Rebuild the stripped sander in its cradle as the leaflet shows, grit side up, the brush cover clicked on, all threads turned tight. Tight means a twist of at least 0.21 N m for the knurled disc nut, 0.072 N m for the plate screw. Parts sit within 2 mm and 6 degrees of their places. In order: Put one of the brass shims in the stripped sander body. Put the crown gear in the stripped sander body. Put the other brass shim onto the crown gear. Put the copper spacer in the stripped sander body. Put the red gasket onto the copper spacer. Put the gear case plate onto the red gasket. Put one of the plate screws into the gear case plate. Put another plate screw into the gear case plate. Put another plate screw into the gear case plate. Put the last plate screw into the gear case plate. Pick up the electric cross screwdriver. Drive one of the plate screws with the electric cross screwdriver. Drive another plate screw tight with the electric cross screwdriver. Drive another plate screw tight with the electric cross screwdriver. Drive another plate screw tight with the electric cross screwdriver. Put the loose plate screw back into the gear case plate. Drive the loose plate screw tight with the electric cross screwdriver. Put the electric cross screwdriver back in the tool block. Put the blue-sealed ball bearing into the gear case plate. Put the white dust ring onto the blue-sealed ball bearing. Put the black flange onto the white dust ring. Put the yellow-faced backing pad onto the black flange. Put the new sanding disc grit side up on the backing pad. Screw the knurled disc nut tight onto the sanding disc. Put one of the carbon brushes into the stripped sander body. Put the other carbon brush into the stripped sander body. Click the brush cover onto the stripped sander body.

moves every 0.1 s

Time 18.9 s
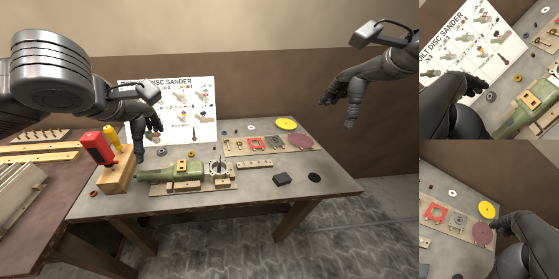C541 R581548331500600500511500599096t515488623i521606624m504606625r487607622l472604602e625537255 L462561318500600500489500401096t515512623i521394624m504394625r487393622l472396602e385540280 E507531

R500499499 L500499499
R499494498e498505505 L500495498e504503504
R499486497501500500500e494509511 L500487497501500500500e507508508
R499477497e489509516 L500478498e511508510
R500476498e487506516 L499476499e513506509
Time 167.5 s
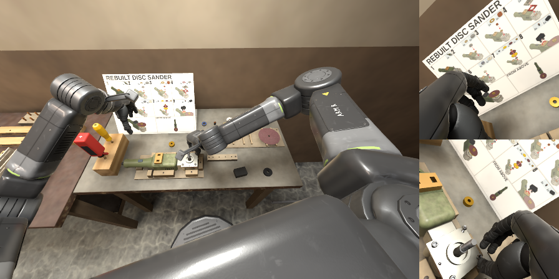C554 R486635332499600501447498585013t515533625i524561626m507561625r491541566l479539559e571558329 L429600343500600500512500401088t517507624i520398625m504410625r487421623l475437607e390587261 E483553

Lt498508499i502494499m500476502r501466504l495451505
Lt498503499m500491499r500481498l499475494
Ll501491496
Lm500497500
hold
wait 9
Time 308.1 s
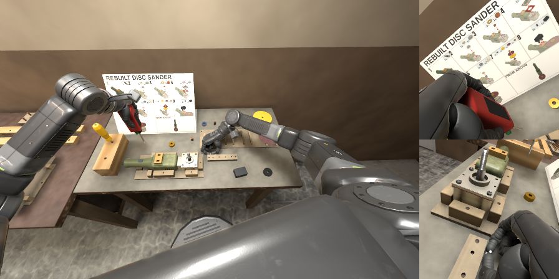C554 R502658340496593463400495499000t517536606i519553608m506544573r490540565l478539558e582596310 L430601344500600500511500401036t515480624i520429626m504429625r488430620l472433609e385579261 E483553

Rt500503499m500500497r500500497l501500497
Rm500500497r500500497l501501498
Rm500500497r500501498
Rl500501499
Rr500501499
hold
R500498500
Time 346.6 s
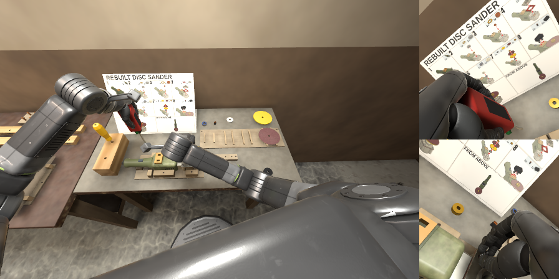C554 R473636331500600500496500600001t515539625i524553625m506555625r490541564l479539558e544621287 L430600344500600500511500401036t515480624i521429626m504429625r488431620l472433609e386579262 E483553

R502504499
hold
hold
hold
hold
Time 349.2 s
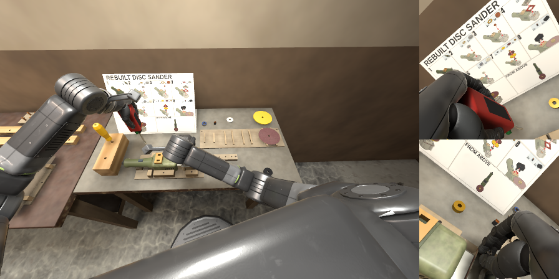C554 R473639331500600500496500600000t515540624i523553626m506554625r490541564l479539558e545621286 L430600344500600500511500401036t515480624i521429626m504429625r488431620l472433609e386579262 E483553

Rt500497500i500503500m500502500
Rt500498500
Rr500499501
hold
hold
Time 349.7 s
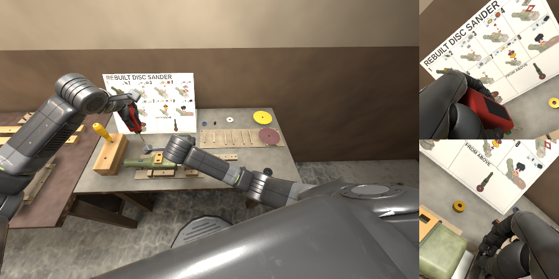C554 R473639331500600500496500600003t515538624i523555626m506556625r490540566l479539559e545621286 L430600344500600500511500401036t514479624i521429626m504429625r487430620l472433609e386579262 E483553

hold
hold
R501499500t500502500i500497500m500498500
R501499501t500505500i500495500m500495500
hold
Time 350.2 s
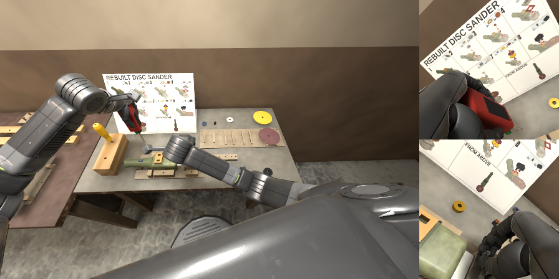C554 R473639331500600500496500600000t515539625i524553626m506554625r490540566l479539559e545621286 L430600344500600500511500401036t514479624i521429626m504429625r487430620l472433609e386579262 E483553

Rt501502499i500498499m500500499
Rt500502499i500498499m500499499r500500499l500500499
Ri500498499r500501498
Rt500502500i500498500
Rm500499500l500500499
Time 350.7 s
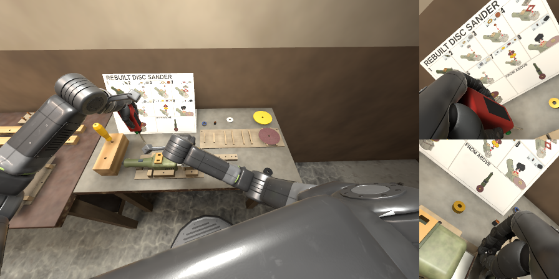C554 R473639331500600500496500600000t515541624i524550625m506552625r490541565l478539559e545621286 L430600344500600500511500401036t514479624i521429626m504429625r487430620l472433609e386579262 E483553

hold
Rr500500499
hold
R501500499
hold
hold
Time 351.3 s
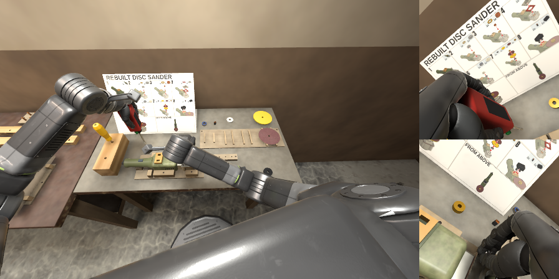C554 R473639331500600500496500600000t515542624i524550626m506552625r490541564l478539558e545621286 L430600344500600500511500401036t514479624i521429626m504429625r487430620l472433609e386579262 E483553

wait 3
Lt502463487
R501499500
hold
hold
R501498498
R500498497t500499500i500502500m500501500r500500501l501500501
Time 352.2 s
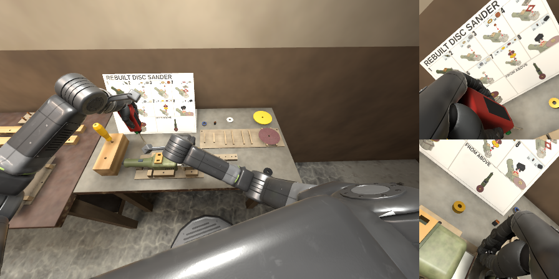C554 R473639331500600500496500600000t515542624i524550625m506552625r490541564l478539558e545621287 L430600344500600500511500401036t515479624i521429626m504429625r487430620l472433609e386579262 E483553

Rt500497500i501508501m500503500r500500502
Rt500496500i501506500m500504500l500500502
Ri500503500l500500501
hold
hold
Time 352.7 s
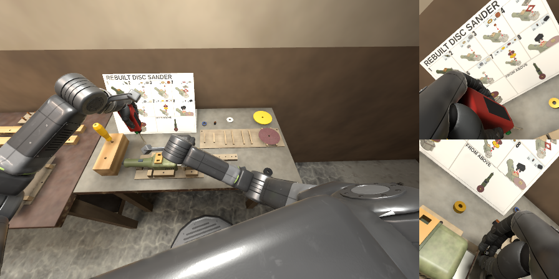C554 R473638331500600500496500600003t515538624i524556626m506556625r490541566l479539559e544621286 L430600344500600500511500401036t515479624i521429626m504429625r487430620l472433609e386579262 E483553

hold
hold
hold
R502499500t500505500i500495500m500495500
hold
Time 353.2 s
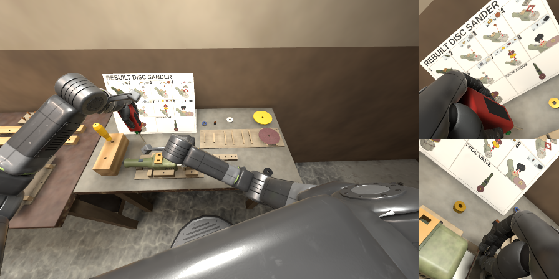C554 R473638331500600500496500600002t515538624i524555626m506555625r490541566l479539559e545621286 L430600344500600500511500401036t515479624i521429626m504429625r487430620l472433609e386579262 E483553

R503499500t500505500m500495500
Rt501502499i499497499m500499500
Rt501502499i499497499r500500499l500500499
Rt501503499m500499499
Ri500499499l500500499
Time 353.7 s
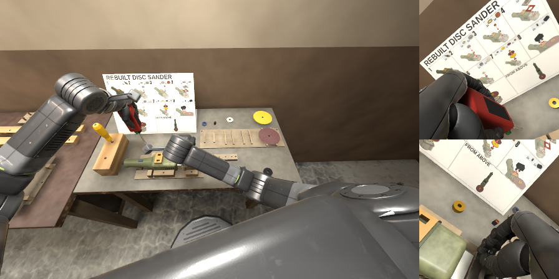C554 R473638331500600500496500600000t515541624i524550626m506552625r490541565l479539559e545621286 L430600344500600500511500401036t515479624i521429626m504429625r487430620l472433609e386579262 E483553

Rr500500499
hold
Rl501500499
R501497499
hold
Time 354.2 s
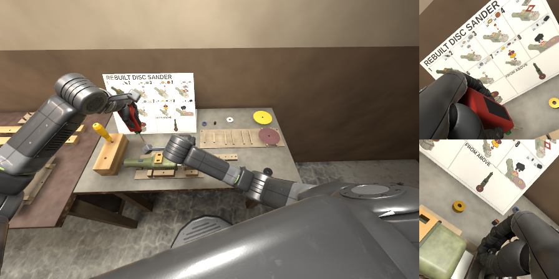C554 R473638331500600500496500600000t515542624i524551625m507552625r490541564l479539558e545621286 L430600344500600500511500401036t515479624i521429626m504429625r487430620l472433609e386579262 E483553

hold
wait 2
R500499499
R499499499
Lt503463487r501506499
hold
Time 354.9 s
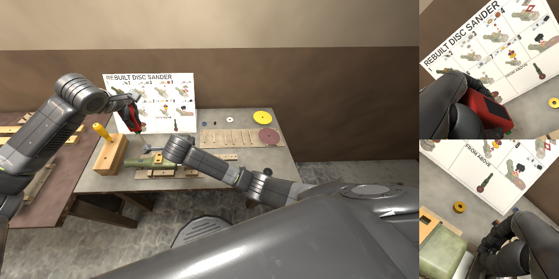C554 R473638331500600500496500600000t515542624i524551625m507552625r490541564l479539558e544621286 L430600344500600500511500401036t515479624i521429626m504429625r487430620l472433609e386579262 E483553

R501499499
R501500499
R501501499
hold
hold
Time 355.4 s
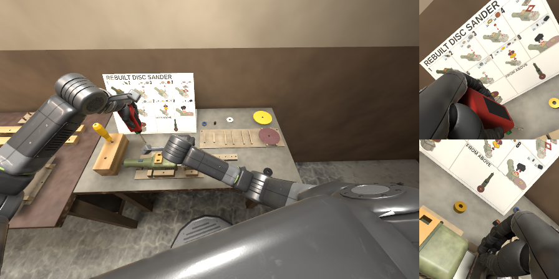C554 R473638331500600500496500600000t515542624i524551625m507552625r490541564l479539558e544621286 L430600344500600500511500401036t515479624i521429626m504429625r488430621l472433609e386579262 E483553

hold
hold
R502500499
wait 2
Ri499498500
R500499499
hold
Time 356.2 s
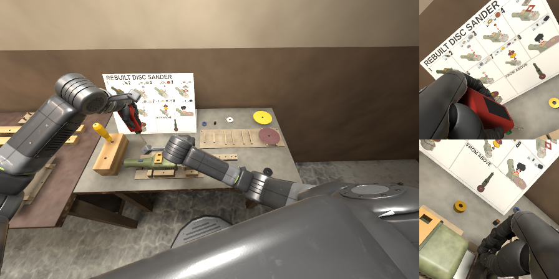C554 R473639330500600500496500600000t515542624i524551626m507552625r490541564l479539558e544621286 L430600344500600500511500401036t515479624i521429626m504429625r488430621l472433609e386579262 E483553

hold
R501500499
hold
hold
Rt500501500i500499500
R501499499t500499500i500502500m500501500r500500501l500500501
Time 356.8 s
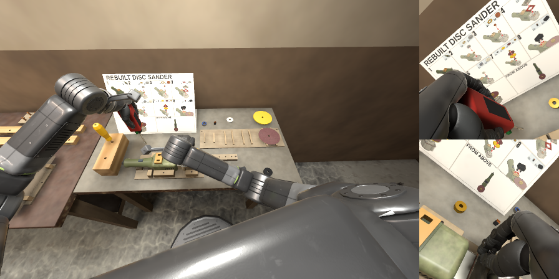C554 R473639330500600500496500600000t515542624i524551626m507552625r490541564l479539558e544621286 L430600344500600500511500401036t515479624i521429626m504429625r488430621l472433609e386579262 E483553

Rt500497500i500505500m500503500r500500502
Rt500496500i500505500m500504500l500500502
Rt501496500i500505500
Ri501506500
Ri501508501
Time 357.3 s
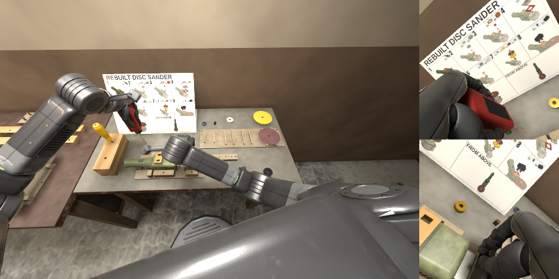C554 R473638330500600500496500600002t515537624i523553626m507556625r490541566l479539560e544621286 L430600344500600500511500401036t515479624i521429626m504429625r488430621l472433609e386579262 E483553

Rt500499500
Ri501503499
Rt500501500
hold
Ri500499500
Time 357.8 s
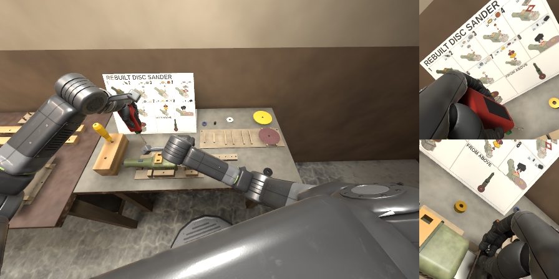C554 R473639330500600500496500600004t515537624i524557625m507556625r490541566l479539560e544621286 L430600344500600500511500401036t515479624i521429626m504429625r488430621l472433609e386579262 E483553

hold
hold
hold
hold
R502498500t500503500i500498500m500497500
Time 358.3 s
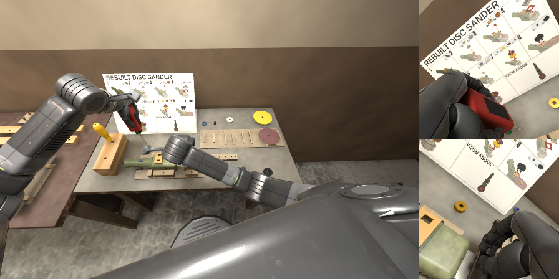C554 R473639330500600500496500600003t515538624i524556625m507556625r490541566l479539560e544621286 L430600344500600500511500401036t515479624i521429626m504429625r488430621l472433609e386579262 E483553

Rt500505500i500495500m500495500
Rm500495500
Rt500502500i499499500m500499500
Rt500502499i499499499m500499499r500500499l500500499
Rt500503499
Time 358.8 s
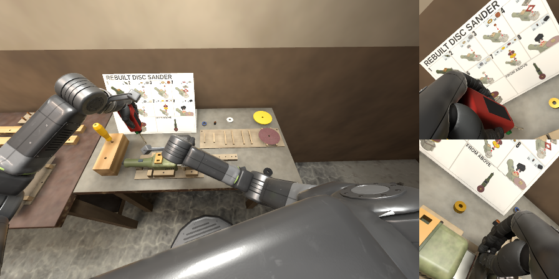C554 R473638330500600500496500600000t515541625i524553625m507552625r490541566l479539559e544621286 L430600344500600500511500401036t515479624i521429626m504429625r488430621l472433609e386579262 E483553

Rr500500498l500500498
Ri500499500
hold
R501497499e500498504
R501493499e499497505
